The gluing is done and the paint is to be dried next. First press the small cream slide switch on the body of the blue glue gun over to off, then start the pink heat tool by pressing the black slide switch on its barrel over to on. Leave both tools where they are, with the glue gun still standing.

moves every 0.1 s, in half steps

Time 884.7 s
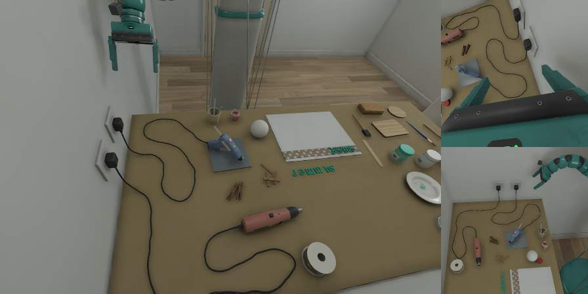C550 R443591398504580441400499492110e443555490

R501498501500500500460
R504496501497500500460
R507496501494500500460
R510496498489500500500
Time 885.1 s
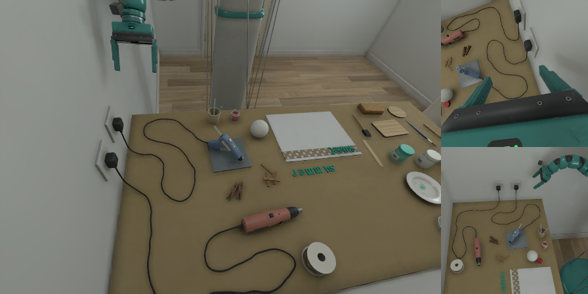C550 R443591398504579439400499492100e443556491

R515496495482502499460
R521496495474502498470
R524494492466502498500
R525492491463504498500
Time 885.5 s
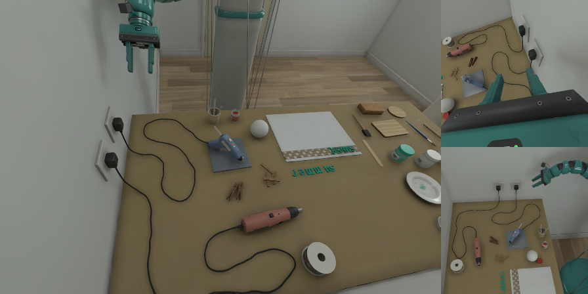C550 R448590396503565424400498494048e446560498

R528494491463508501500
R529492489462508503500e540546540
R532494489462508503500
R532490489461510504500
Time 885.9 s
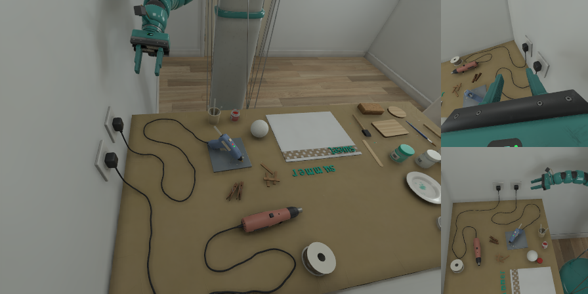C550 R453589393497543410400496501048e454569506

R534492490462512506500
R535490489463514507500
R536490487465514508500
R535490489468514508500
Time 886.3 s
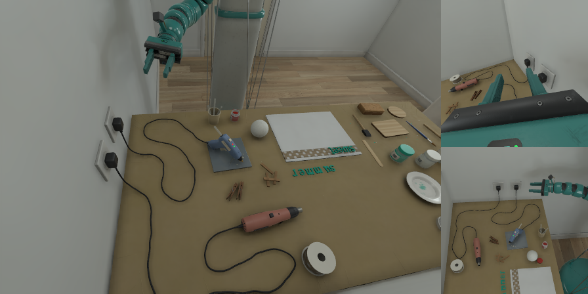C550 R460586391487519403401492512048e472585508

R534492490473516508500e623558483
R532494492478516506500e631544477
R534488490478516509500e631528471
R536486490478518509500e619514469
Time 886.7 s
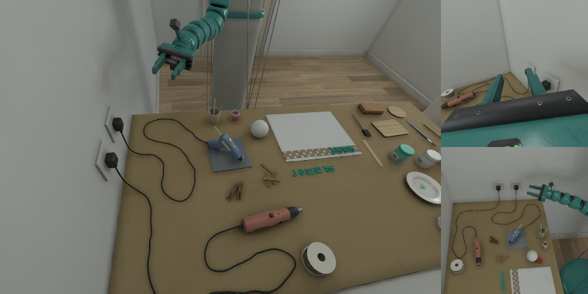C550 R467585388475501403404490525048e498594503

R542484487481522509500
R549484486483526509500
R556478484485530508500
R563470482489534506500
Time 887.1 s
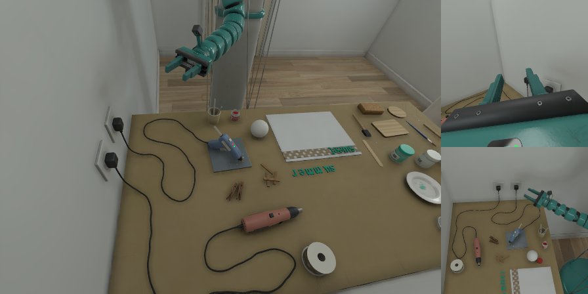C550 R477581385456488411411488545048e523592496

R569464479494534503500
R571458479504534498500
R573458481514530494500e595412451
R570456481524524489500e582398456
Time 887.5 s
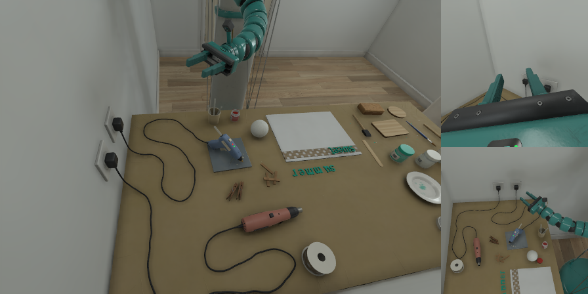C550 R492573380437495423424487563048e545576485

R564456481529518486500e567394461
R555454485529512486500e547406464
R553458487531506485500e533430471
R550460487532504486500e523444467
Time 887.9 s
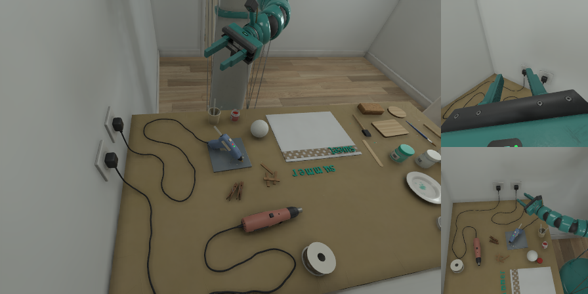C550 R504564377431518430427481566048e556557478

R550462487535502486500e526446461
R546462489535500486500e517444456
R546460489535500486500
R544462491534502488500
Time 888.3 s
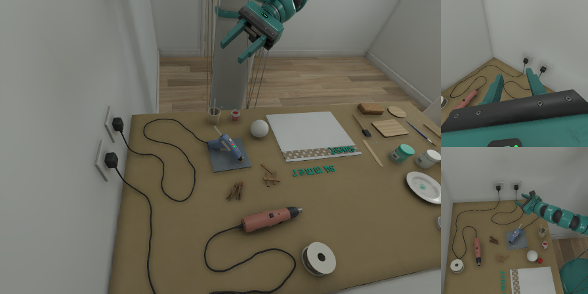C550 R514557374434542438425472560048e561545469

R541462492532502489500e505448439
R534468493528502491500e501460441
R527472495524502492500e497464448
R515482498518502495500e496478461
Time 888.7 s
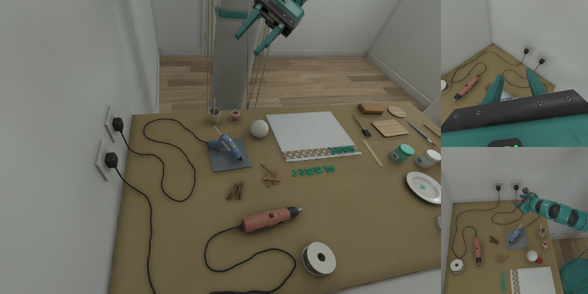C550 R521551372437558448423466554048e562535459

R506486500511502497500
R501494501
hold
R500496503
hold
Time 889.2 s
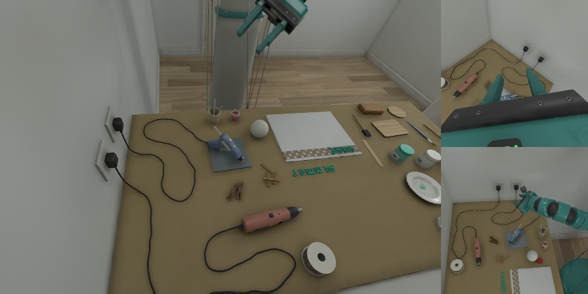C550 R521550372438560450423465554048e561533455

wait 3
R502496504
hold
hold
R503498503
R503500503
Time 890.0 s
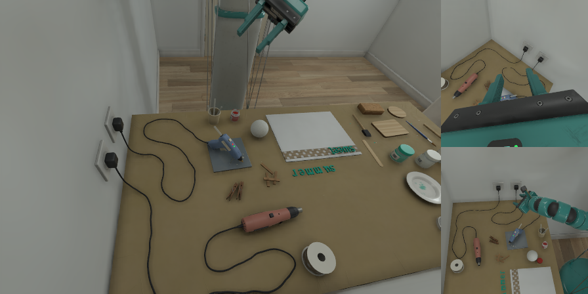C550 R522550372438560450423465554048e561533455

R503506503e500510500
R500514503e499518499
R500522503e499526499
R501532501e499536499
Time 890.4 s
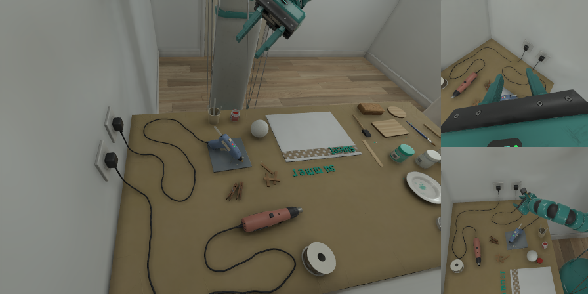C550 R521554372438560450423465554048e561536455

R503538503e500540497
R502546504e499546501
R500552503e499552499
R501548501e499550499
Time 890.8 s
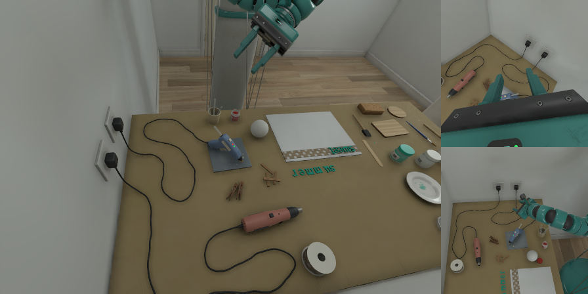C550 R521565372438560450423465554048e561546455

R503538503e500542500
R503536503e499536499
R500540503e497540500
R500542503e499544499
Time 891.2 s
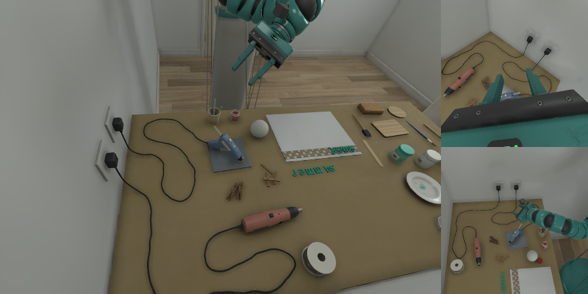C550 R521573372438560450423465554048e561555455

R501542501e499546499
R503542503e499546499
R503544503e500548500
R500540503e499544499
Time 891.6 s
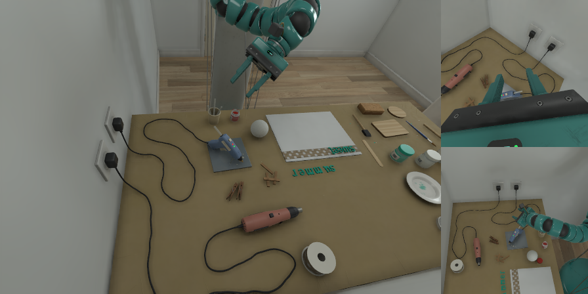C550 R522583372438560450423465554048e561564455

R501540501e499544499
R501540501e499544499
R503542503e500546500
R502542504e499542501
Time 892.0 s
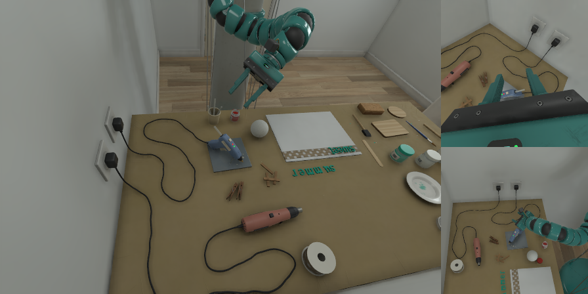C550 R522592372438560450423465554048e561574455

R500542503e497542500
R501542501e499546499
R501542501e500548497
R501542501e497544500
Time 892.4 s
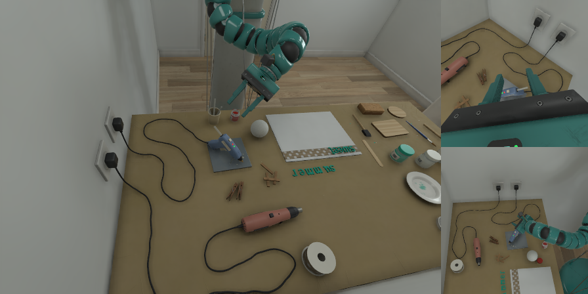C550 R522601372438560450423465554048e561583455

R500542503e497542500
R502544504e500546500
R503546503e500550500
R501544501e500548497
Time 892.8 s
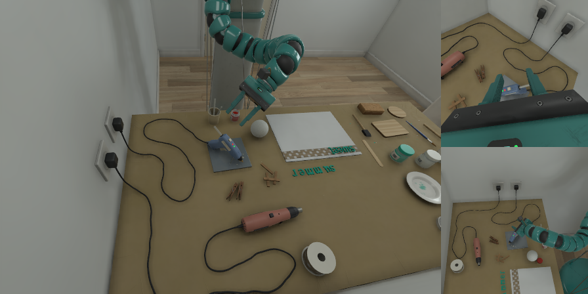C550 R522611372438560450423465554048e561593455

R501536501e499540499
R501538501e497540500
R501542501e499546499
R500540503e500544497
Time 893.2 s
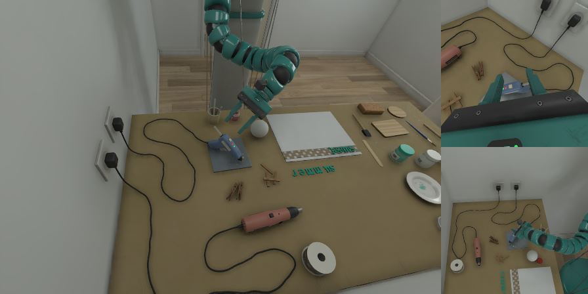C550 R522620372438560450423465554048e561602455

R502532504e501538499
R500524503e499528499
R501514501e499518499
R501506501e500512497
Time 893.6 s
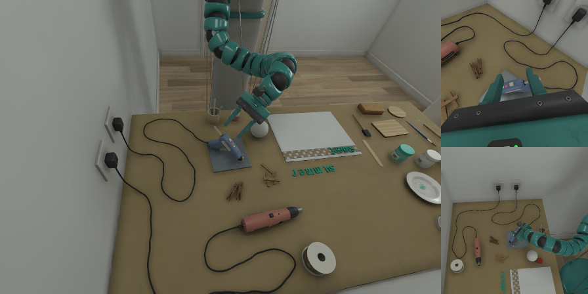C550 R522625372438560450423465554048e561608455

Re500504497
hold
hold
hold
hold
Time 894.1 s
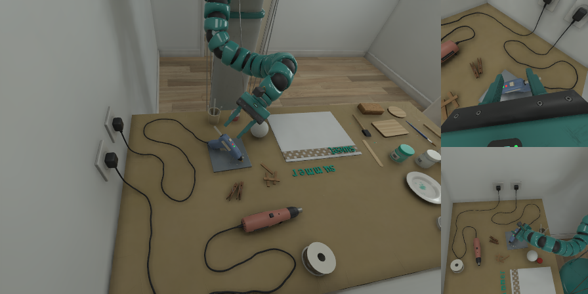C550 R522625372438560450423465554048e561608455

R500510503
R496520504500498500500
R493526504e500532506
R492528506499498501500
